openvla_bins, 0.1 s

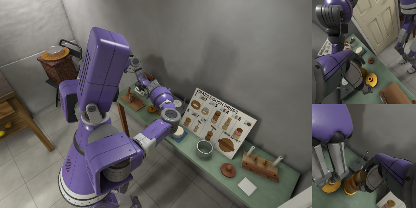R 44 -28 1254, 1 70 71, 60 -57 56, 37, tips 15 20 124, 24 72 125, 6 72 125, -10 42 59. L -83 -75 1256, 1 70 71, -62 -55 56, 75, tips 15 -2 124, 24 -92 125, 7 -91 125, -10 -40 66. Base. Camera 1854, -1 -70 -71

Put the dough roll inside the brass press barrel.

128 127 128 128 128 128 103 128 128 128 128 128 128 128 130 128 128 128 128 128 128 128 128 128 128 199 128 128 128 128 128 128 128 128 128 128 128 128 128 128 128
